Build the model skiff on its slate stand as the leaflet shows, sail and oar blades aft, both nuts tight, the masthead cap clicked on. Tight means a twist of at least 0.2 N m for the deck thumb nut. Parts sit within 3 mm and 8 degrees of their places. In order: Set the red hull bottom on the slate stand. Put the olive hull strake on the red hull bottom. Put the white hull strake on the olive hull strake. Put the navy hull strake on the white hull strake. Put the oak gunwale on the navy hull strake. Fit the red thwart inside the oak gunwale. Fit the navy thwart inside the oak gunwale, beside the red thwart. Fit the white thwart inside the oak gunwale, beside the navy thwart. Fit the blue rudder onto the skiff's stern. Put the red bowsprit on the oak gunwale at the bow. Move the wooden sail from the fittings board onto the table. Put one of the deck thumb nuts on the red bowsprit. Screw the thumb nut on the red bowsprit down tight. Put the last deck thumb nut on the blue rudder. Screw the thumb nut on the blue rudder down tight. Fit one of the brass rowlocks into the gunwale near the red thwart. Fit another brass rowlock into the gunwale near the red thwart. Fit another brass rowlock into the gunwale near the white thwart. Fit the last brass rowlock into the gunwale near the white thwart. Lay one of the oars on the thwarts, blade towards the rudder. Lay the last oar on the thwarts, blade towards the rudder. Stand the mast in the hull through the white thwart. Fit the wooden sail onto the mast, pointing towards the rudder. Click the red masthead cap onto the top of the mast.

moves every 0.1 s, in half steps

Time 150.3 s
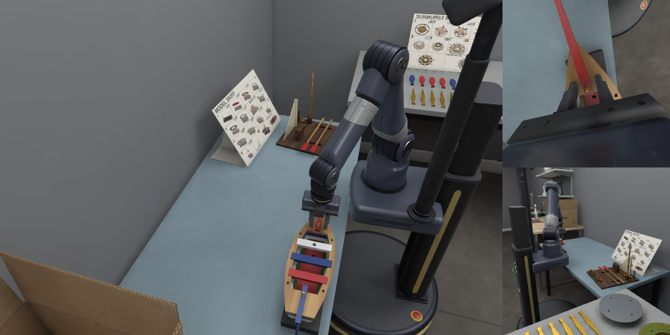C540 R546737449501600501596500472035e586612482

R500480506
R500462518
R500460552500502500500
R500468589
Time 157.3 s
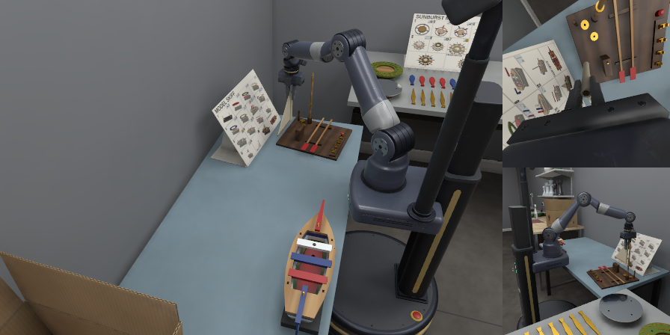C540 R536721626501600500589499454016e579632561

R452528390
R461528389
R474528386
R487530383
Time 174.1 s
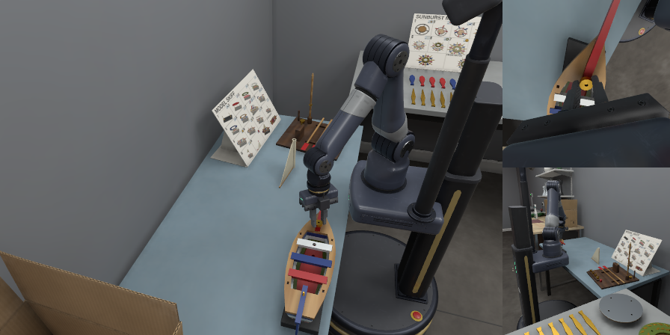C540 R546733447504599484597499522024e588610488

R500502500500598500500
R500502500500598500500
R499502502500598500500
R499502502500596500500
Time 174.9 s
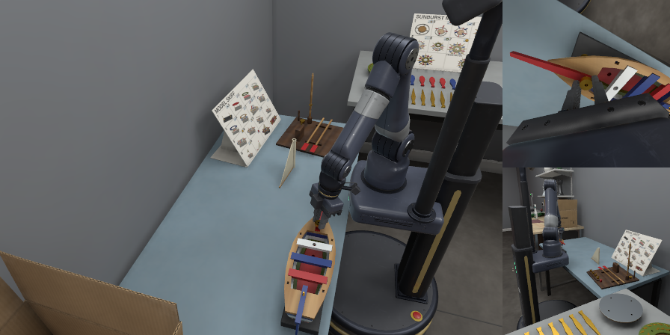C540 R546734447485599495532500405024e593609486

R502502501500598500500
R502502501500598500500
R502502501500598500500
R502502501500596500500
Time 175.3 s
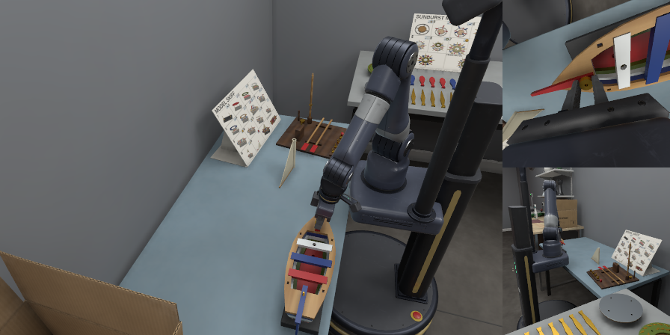C540 R546734448485599507460501408024e592610482

R502502501500598500500
R502502501499598502500
R502502501499598502500
R502502501500598500500
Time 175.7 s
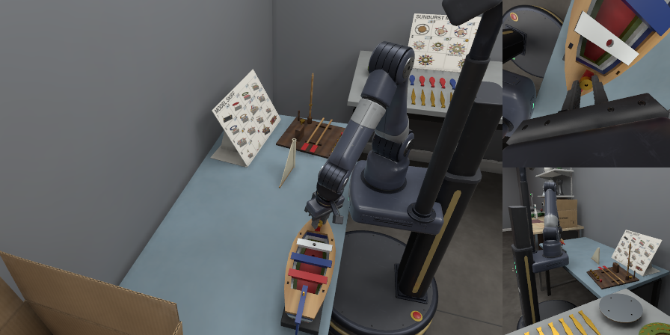C540 R546734448494599516409501458024e588612479

R502502501500598500500
R502502501500598500500
R502502501500596500500
R502502501500592500500
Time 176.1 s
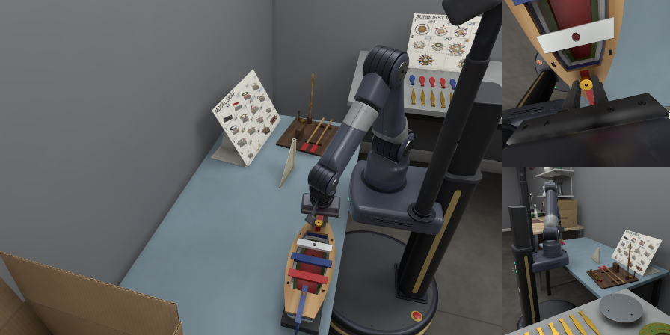C540 R546734448506598516404501529024e585614478

R500502500500560500500
hold
hold
hold
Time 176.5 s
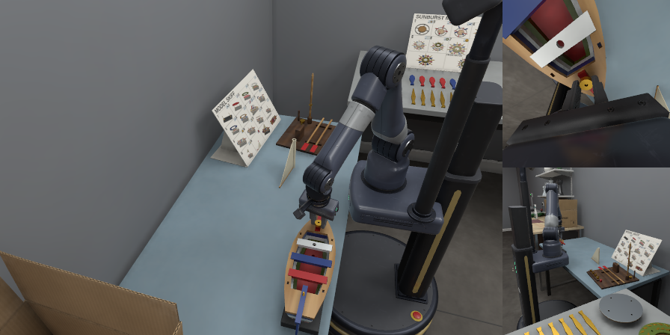C540 R546734448510598515415501553024e583614478

R500502500499500502510
R500502500499500502509
R502502501500500500500
hold
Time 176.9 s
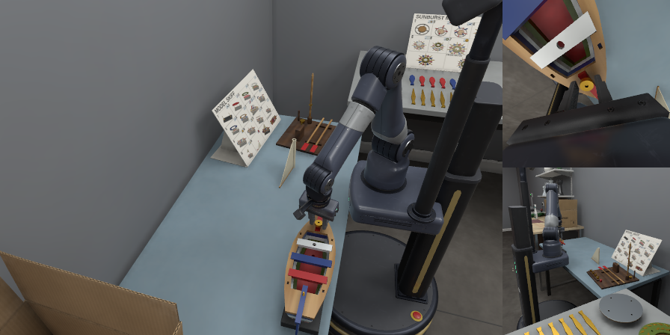C540 R546734447510598515415500553033e583614478

R500498503497482497500
R500498503494448495500
R500498503492418491500
R502498501489398488500
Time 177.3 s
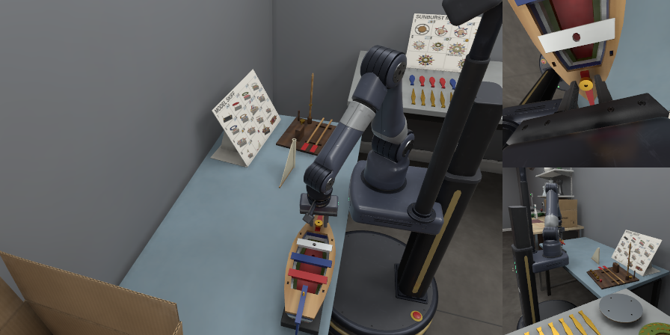C540 R546734447508599514401507510033e584614478

R502500501488390487500
R500500503488386487500
R499498502489386488500
R502498501488386490500
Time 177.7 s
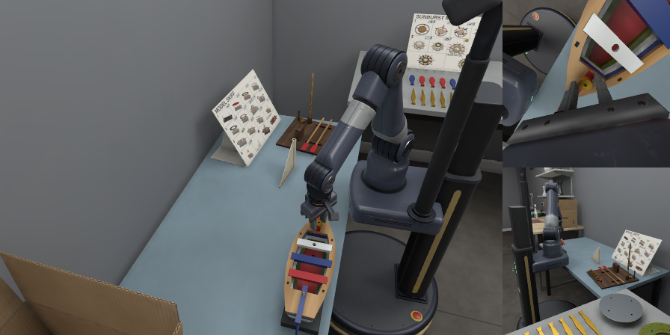C540 R546734447507599512428513431033e584613479

R502500501488386490500
R500500503489386491500
R499498502491386492500
R502498501491386492500
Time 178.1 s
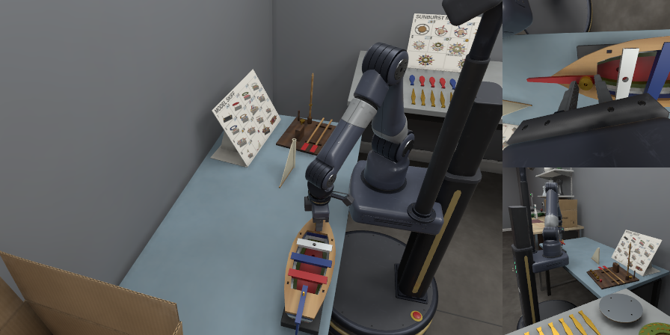C540 R546734447506599509507508401033e585613480

R502498501491384492500
R500500503492386493500
R500500503492386493500
R502498501492386493500
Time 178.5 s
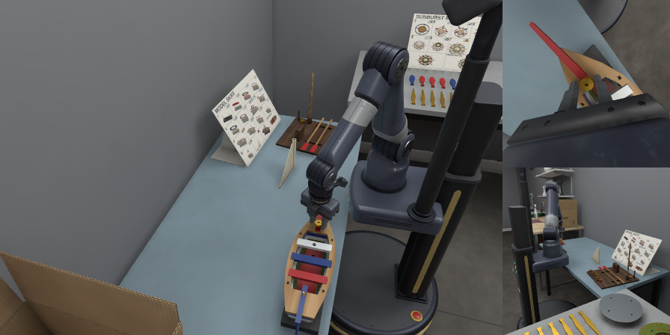C540 R546734448505600507581500441033e586612481

R500498500494384495500
R500498500493386496500
R502498501493386496500
R502498501494384498500
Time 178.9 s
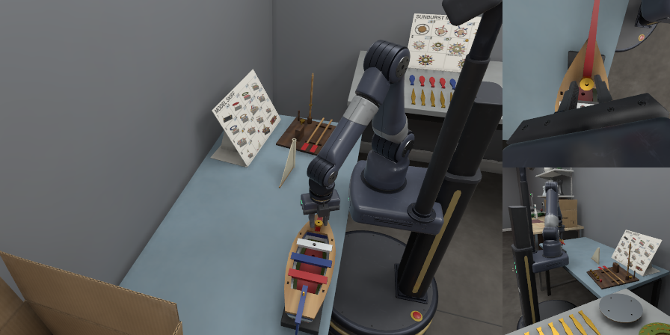C540 R546734447503600504597496523033e586612482

R502500501494384498500
R502500501496386499500
R502498501494384500500
R502498501494382500500
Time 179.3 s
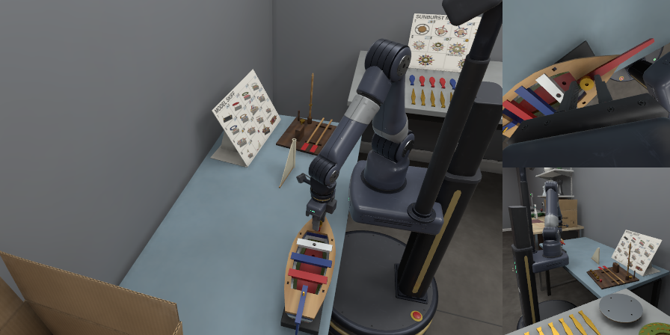C540 R546734447501600502544498590033e587611483

R500500503497392500500
R502500501497408500500
R502498501497432500500
R500498503499470502500
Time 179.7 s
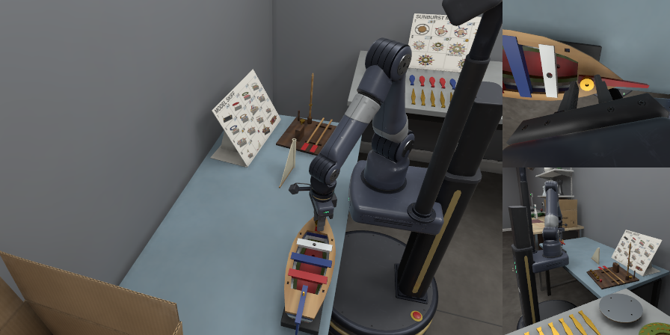C540 R546734447501600500486500599033e588611483

hold
R502498501500500500500
R502498501
hold
R502500501500500500467
hold
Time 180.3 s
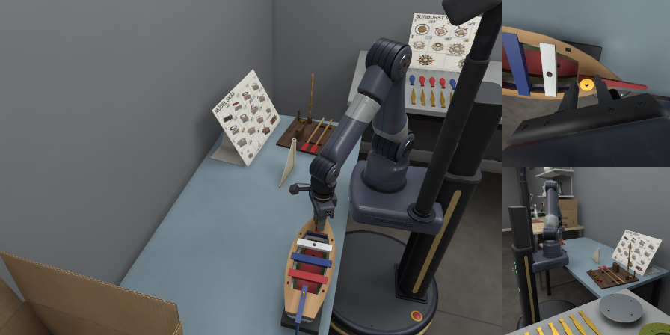C540 R546734447500600501485500599031e588611483

hold
hold
hold
hold
R500498500498526499500
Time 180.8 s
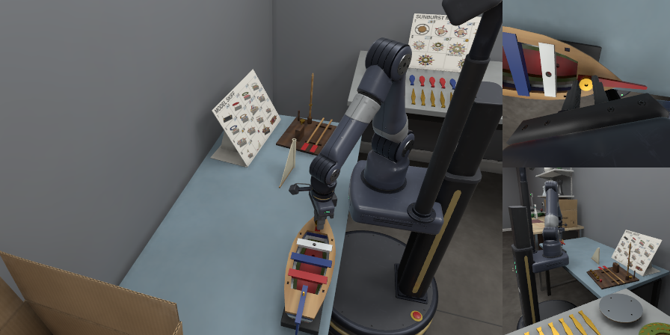C540 R546734447500600501485499599024e588611483

R500498500500570500500
R500498500499600502500
R500498500499612502500
R500498500500612500500
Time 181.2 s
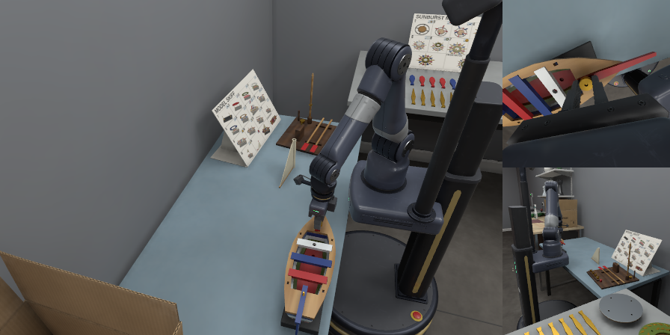C540 R546734447500600501549499587024e588611483

R500498500500612500500
R500498500499612502500
R500498500499612502500
R500498500500612500500
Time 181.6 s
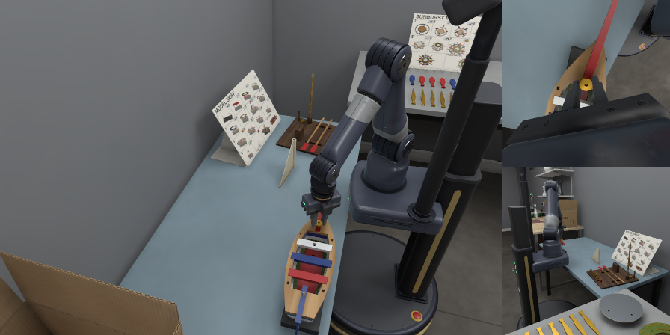C540 R546734447501600501598499521024e588611483

R500498500500614500500
R500498500499614502500
R500498500499612502500
R500498500499612502500
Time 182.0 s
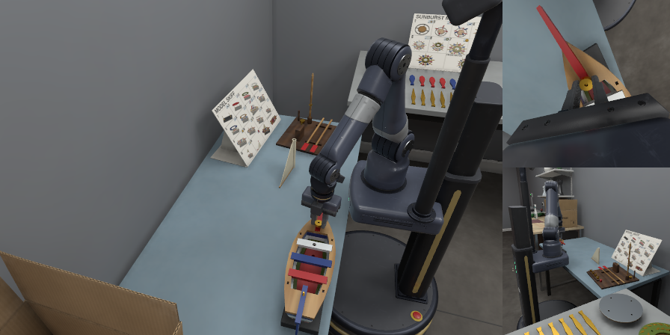C540 R546734447501600501581500441024e588611483

R500500500499614502500
R500498500500610500500
R500498500500612500500
R500498500499612502500
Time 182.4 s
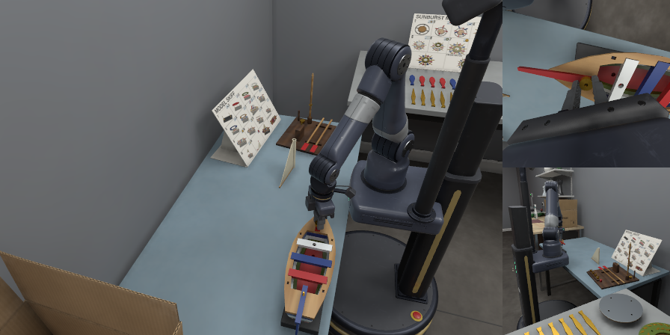C540 R546734447501600501508501400024e588611483

R500498500499610502500
R500498500500612500500
R500500500500612500500
R500498500500614500500
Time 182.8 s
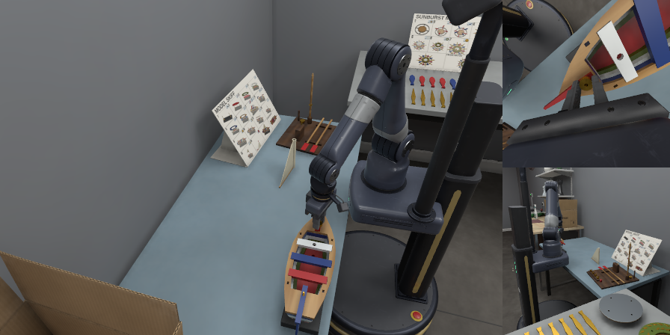C540 R546734447501600501432501427024e588611483

R500498500499612502500
R500498500499612502500
R500498500500614500500
R500500500500612500500
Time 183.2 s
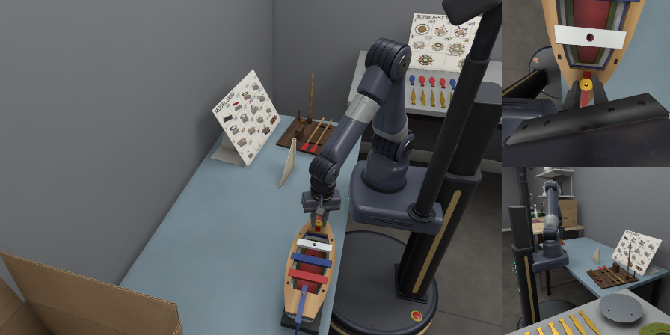C540 R546734447501600501400501503024e588611483

R500500500499612502500
R500500500499586502500
R500498500500544500500
hold
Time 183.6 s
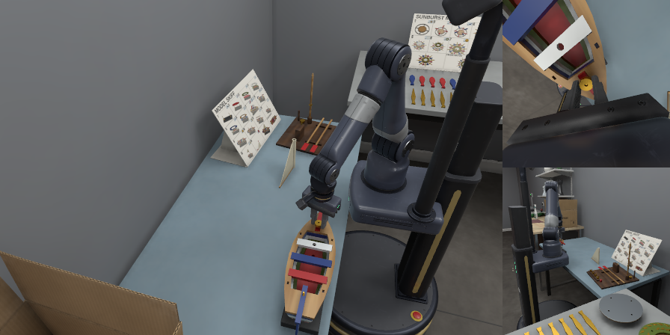C540 R546734447501600500420500560024e588611483

hold
R500498500499498502510
hold
hold
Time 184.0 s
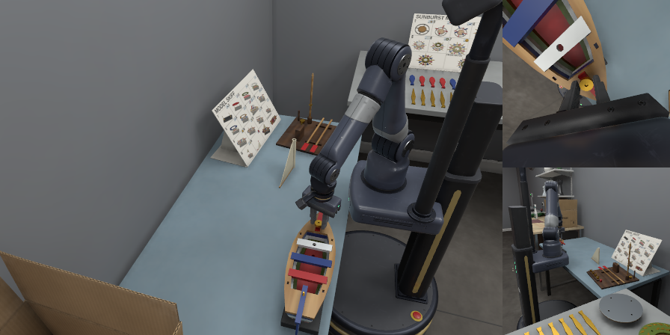C540 R546734447500600500420500560032e588611483

R502500501500500500500
R502500501500492500500
R502500501500452500500
R500498503500410500500
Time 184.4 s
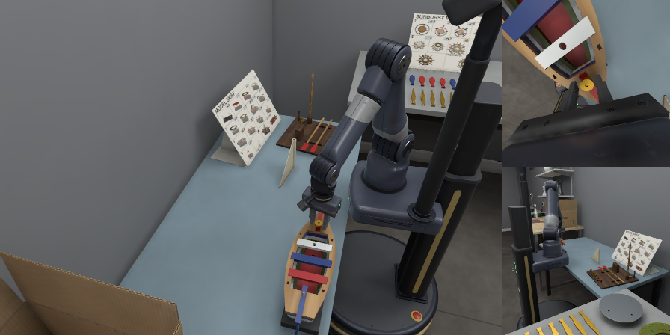C540 R546734447500600500412500547034e588611483

R500498503500392500500
R500498503500388500500
R502500501500388500500
R502500501500388500500
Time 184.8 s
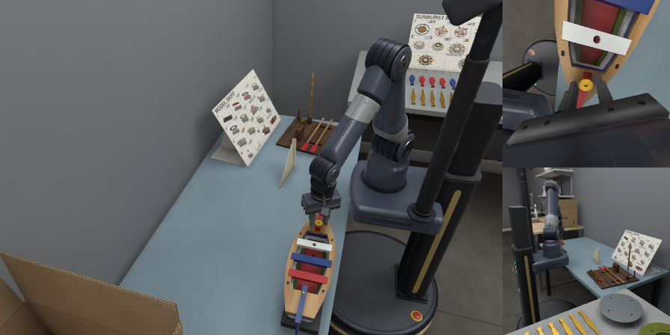C540 R546734447500600500406500467034e588611483

R502500501500388500500
R500498503500388500500
R500498503500390500500
R502498501500388500500
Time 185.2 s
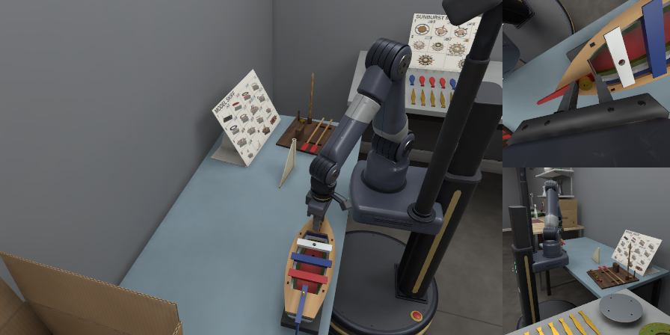C540 R546734447500600500462501407034e588611483

R502500501500386500500
R502500501500390500500
R500500503500390500500
R500498503500388500500
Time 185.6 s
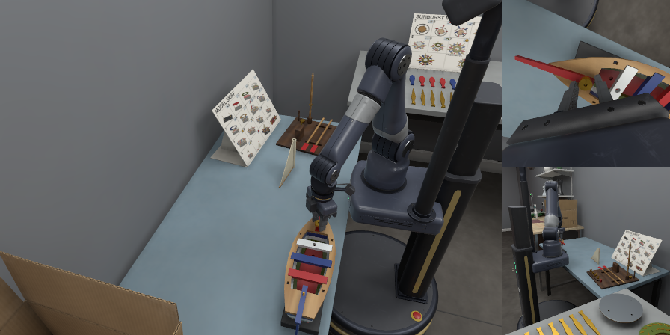C540 R546734447500600500545500411034e588611483

R500498503500388500500
R502498501500388500500
R502500501500390500500
R502500501500388500500
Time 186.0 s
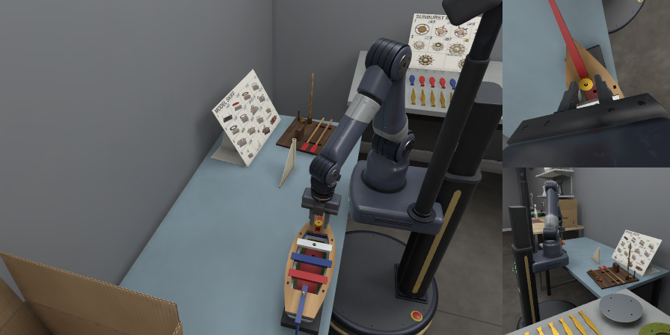C540 R546734447500600500597500474034e588611483

R500498503500388500500
R500498503500388500500
R502498501500390500500
R502500501500388500500
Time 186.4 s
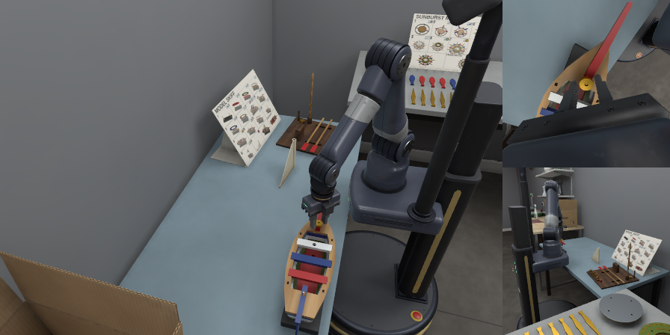C540 R546734447501600500584499555034e588611483

R502500501500386500500
R500500503500386500500
R500498503499388502500
R502498501499396502500
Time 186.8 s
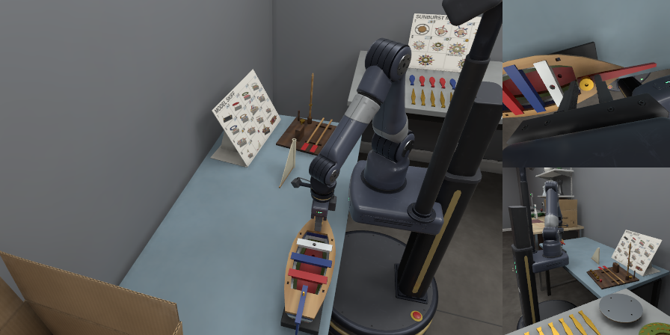C540 R546734447501600500514500599034e588611483

R502498501500434500500
hold
hold
hold
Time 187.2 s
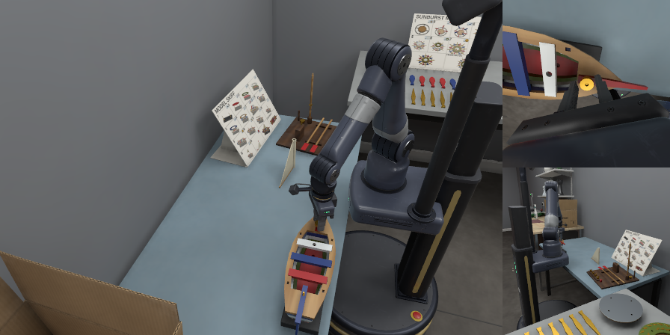C540 R546734447501600501485500599034e588611483

R500500503500500500466
hold
hold
R502498501
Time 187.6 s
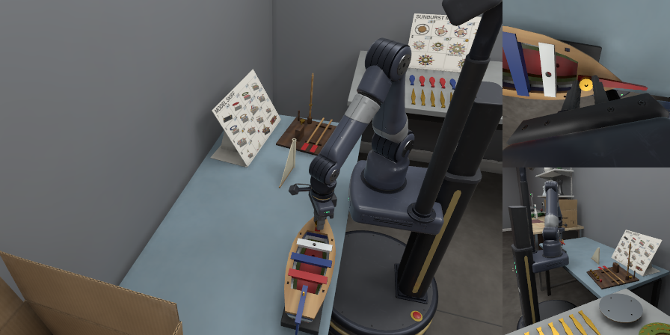C540 R546734447501600501485499599024e588611483

hold
hold
R502498501500526500500
R502498501499570502500
R502498501499600502500
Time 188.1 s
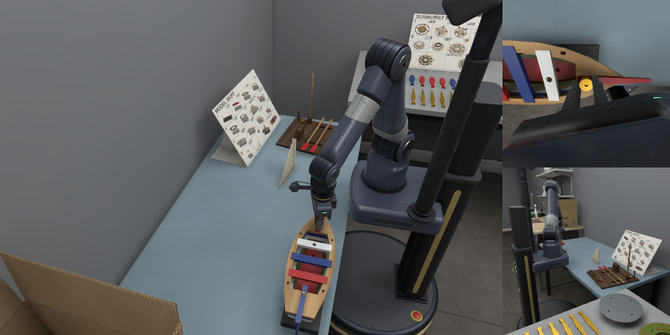C540 R546734447500600501509499600024e588611483

R502498501500610500500
R502498501500614500500
R500498500500614500500
R500498500498612499500
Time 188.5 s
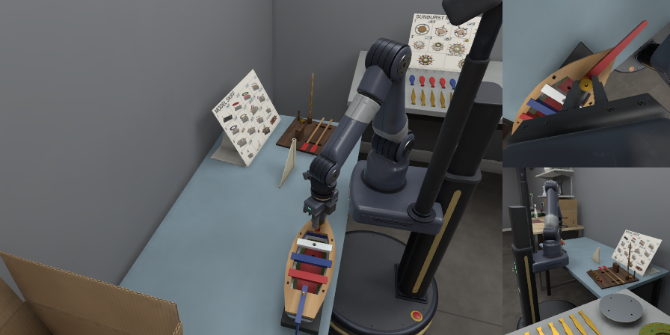C540 R546734447500600501581499559024e588611483

R500498500500610500500
R500498500500612500500
R500498500499614502500
R500498500499612502500
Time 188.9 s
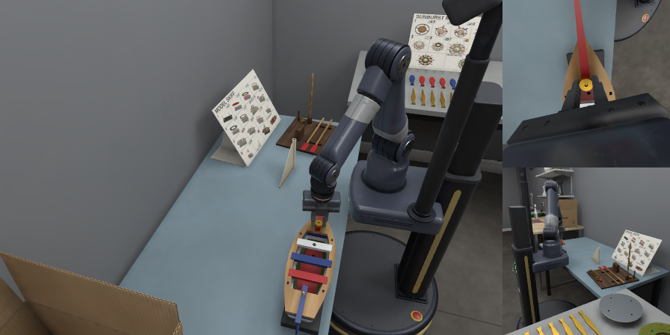C540 R546734447501600501598500479024e588611483

R500498500499612502500
R500498500499614502500
R500498500499612502500
R500498500500612500500
